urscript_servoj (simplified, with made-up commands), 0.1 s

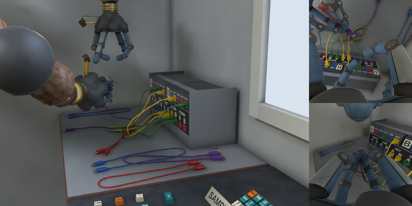R joints 46 71 -122 121 -42 -29 -121, 617 122 980, 54 82 -17, 52 -49 -70, 1, tips 0 -9 179, 13 0 178, 1 11 180, -12 0 179. L joints -56 103 95 106 -102 -80 -82, 664 197 1082, 0 0 -100, -84 55 0, 27, tips 0 23 162, 144 0 159, 0 -23 163, -144 0 160. Torso joints 346. Base. Camera 460 -1056 1209, 27 93 -23, 96 -29 -3
right: servoj([0.7945, 1.2317, -2.1241, 2.1145, -0.7256, -0.5035, -2.1148])
right: rq_move(254)
right: set_thumb([0.000, -0.009, 0.179])
right: set_index([0.013, 0.000, 0.178])
right: set_middle([0.001, 0.011, 0.180])
right: set_ring([-0.012, 0.000, 0.179])
left: servoj([-0.9809, 1.8057, 1.6666, 1.8561, -1.7738, -1.4041, -1.4292])
left: rq_move(220)
left: set_thumb([0.000, 0.023, 0.162])
left: set_index([0.144, 0.000, 0.159])
left: set_middle([0.000, -0.023, 0.163])
left: set_ring([-0.144, 0.000, 0.160])
set_torso([0.346])
set_base([0.000, 0.000, 0.0000])

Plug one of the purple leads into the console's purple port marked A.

right: servoj([0.7781, 1.2310, -2.1263, 2.1162, -0.7097, -0.5383, -2.1245])
right: rq_move(255)
right: set_thumb([0.000, 0.000, 0.174])
right: set_index([0.003, 0.000, 0.173])
right: set_middle([0.000, -0.003, 0.172])
right: set_ring([-0.001, 0.000, 0.172])
left: servoj([-0.9788, 1.8084, 1.6624, 1.8545, -1.7778, -1.4080, -1.4300])
left: set_index([0.147, 0.000, 0.157])
left: set_ring([-0.146, 0.000, 0.157])
set_base([0.000, 0.000, 0.0003])
